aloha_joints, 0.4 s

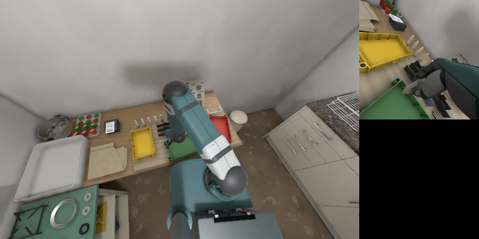R joints -30 62 126 -45 0, 407 221 184, -1 -1 -100, 86 50 -1, 14, tips 15 31 125, 25 59 126, 6 61 125. Torso joints 962. Base. Head -4 58. Camera 9 169 1080, 53 -3 -84, -6 -100 0
[-0.529, 1.090, 2.206, -0.786, 0.004, 0.14, 0.015, 0.031, 0.125, 0.025, 0.059, 0.126, 0.006, 0.061, 0.125, 0.962, 0.000, 0.000, 0.000, -0.064, 1.006]

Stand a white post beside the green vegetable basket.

[-0.698, 1.175, 2.344, -1.002, 0.009, 0.00, 0.017, 0.046, 0.120, 0.023, 0.051, 0.123, 0.006, 0.055, 0.123, 0.962, 0.000, 0.000, 0.000, -0.064, 1.006]
